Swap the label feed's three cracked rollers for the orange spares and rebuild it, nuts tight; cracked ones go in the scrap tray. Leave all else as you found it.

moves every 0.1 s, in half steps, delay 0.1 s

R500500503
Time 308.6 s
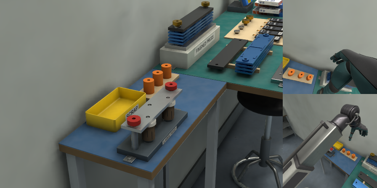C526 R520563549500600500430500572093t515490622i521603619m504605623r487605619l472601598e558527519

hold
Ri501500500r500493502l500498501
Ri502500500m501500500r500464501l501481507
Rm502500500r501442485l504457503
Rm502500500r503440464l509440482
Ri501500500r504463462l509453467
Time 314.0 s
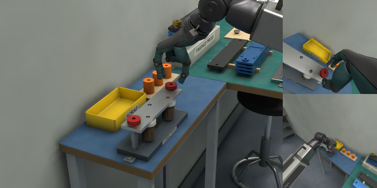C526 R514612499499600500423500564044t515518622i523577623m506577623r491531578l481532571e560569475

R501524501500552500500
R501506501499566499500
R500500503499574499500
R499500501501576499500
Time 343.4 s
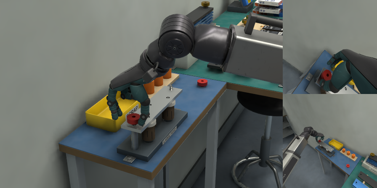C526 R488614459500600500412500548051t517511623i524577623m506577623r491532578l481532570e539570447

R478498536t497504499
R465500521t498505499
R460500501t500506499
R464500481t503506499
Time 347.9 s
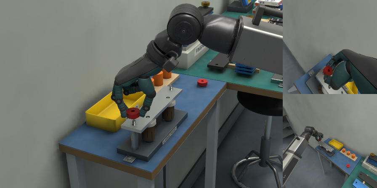C526 R491609456500600500403500523023t515529621i524568623m506566622r492529568l483530559e543565451

R531486556500508500500i499492498r500500496l501501499
R541498573500510500500t502515495i498491498m500494498
R547504586500512500500t502521493i498488498m500491497r500500497
R550508589500512500500t503526489i498484496m500488495
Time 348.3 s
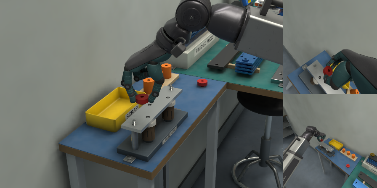C526 R499606469500600500404500528023t515529621i524568623m506566622r492529565l484531557e551565462

R551508591500512500500
R550508589500512500500t503523491i497485496m500488496
R550508589501512499500t503522492i497487497m500489497
R551508591501512499500t503521493m500490497
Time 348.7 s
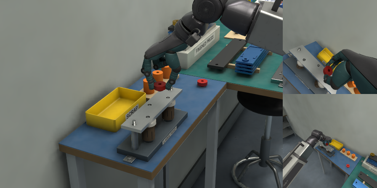C526 R511608491500600500408500538023t515529621i524567623m506566622r492529565l484531557e560566476

R551508591501512499500t503519494i498490498m500492497
R550510586500512500500t502515495i498491498m500493497
R542516575500510500500t502512496i499493498m500495498
R535526560501510499500t502509498i499494499m500496499
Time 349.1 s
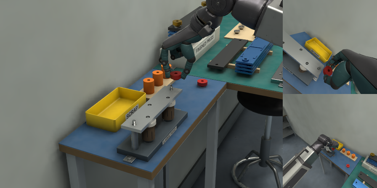C526 R522611510499600499411500546024t515529622i524568623m506567622r492529565l484531557e569569489

R522544539t502510497i499493498
R511562522t502516495i498490498m500493497l500500501
R505574509500502500500
R503572503t502518494i498489498m500492497
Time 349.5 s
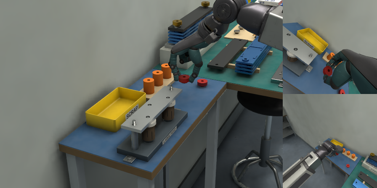C526 R525624515500600500413500549024t515528622i524568623m506566622r492529565l483531557e572579492

R500554500t502519493i498488497
R500534500
R500518503i498489497
R500508503
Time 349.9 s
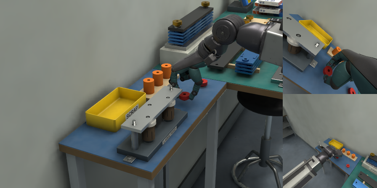C526 R525632515500600500413500549023t515529622i524567623m506566622r492528564l483531557e572586492

R501504501t502520493i498488497m500492497
Rt502521492i498487497m500491497l501500500
Rt503522492
Rt502517494i499489498m500493498
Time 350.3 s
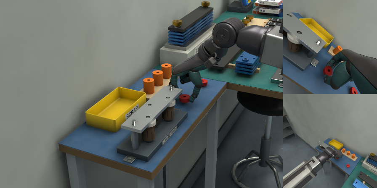C526 R525633515500600500413500549023t515529622i524568623m506566622r492528564l483531556e572587492

Rt502514495i499491498m500494498
Rt502513496
R499502501t501509498i499494499m500496499
R501508501t500502500i500499500m500499500r500500499
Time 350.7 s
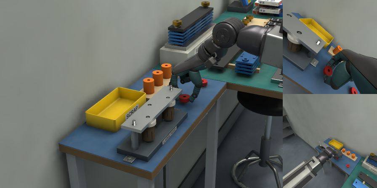C526 R525633515500600500413500549024t515528622i524568623m506567622r492528564l483531556e572587492

R503512500t500500499i500501500m500501500r500500501
R503508500t500500499r499500500
Ri500501500m500501500r500500499
Rt500499500i500501500m500501500r500500499
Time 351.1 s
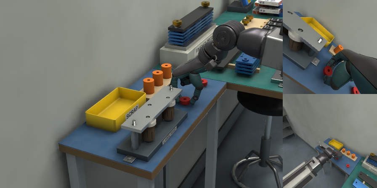C526 R525635515500600500413500549027t514527621i525569623m506568623r492528565l483531556e572588491

R500494503t500497500i500504500m500504500
R500476503t500492501i499507500m500507500r500500503l500499504
R500454500t501490500i499510500m500510500l499500508
R500432500t501488500i499511500m500511500r499502508l499500507
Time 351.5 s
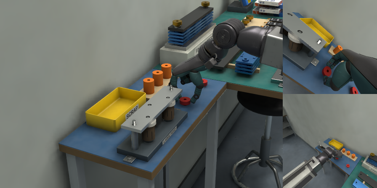C526 R525631515500600500413500549038t514522622i524575623m506574623r492528567l483530558e572584492

R497424497t500489500i500511500m500511500r499501506l500502509
R488434484t500490500i500509500m500510500r499501505l500502506
R478454469r500501503l500502505
R465472448r500501503
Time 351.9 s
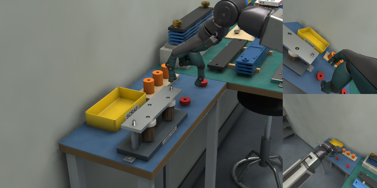C526 R524616512500600500413500549064t515508622i524588623m506587623r492530575l482531567e570572488

R454484431
R451490424t500499500r500501502l500500502
R449490419
R448490418
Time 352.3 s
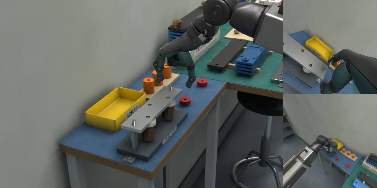C526 R514613496500600500413500549068t515506622i524589623m506589623r492531578l482532570e560570475

R449492422
R457498434
R469508450
R483518475
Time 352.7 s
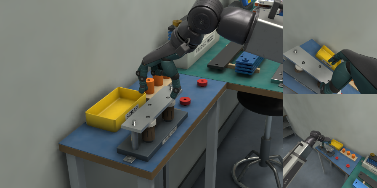C526 R504612480500600500413500549068t515506622i524589623m506589623r492532578l481532571e552569463

R493524493
R500526500
R501524501
R500514503
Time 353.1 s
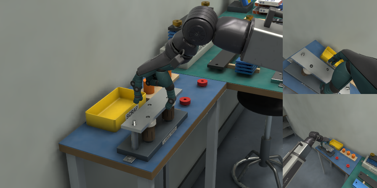C526 R502617477500600500413500549068t515506622i524589623m506589623r492532578l481532571e552574462

R500508503
hold
hold
hold
